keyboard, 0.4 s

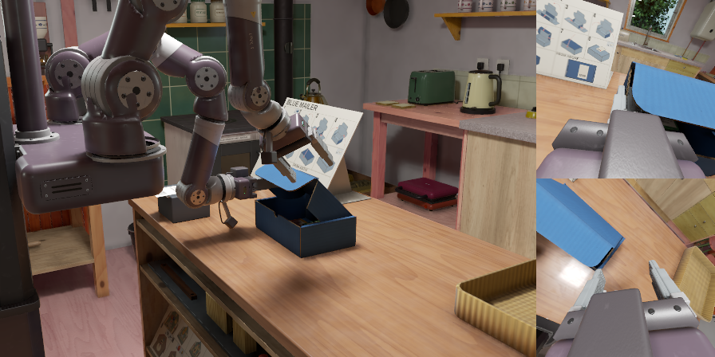R 85 295 1164, 55 74 40, 84 -47 -27, 80. L 8 393 1401, 86 3 51, 51 -6 -86, 6. Base. Camera 516, 0 26 96, 100 1 0

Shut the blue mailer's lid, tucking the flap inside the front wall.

R> a9 r3 w43 k10 q11 j6 L> x6
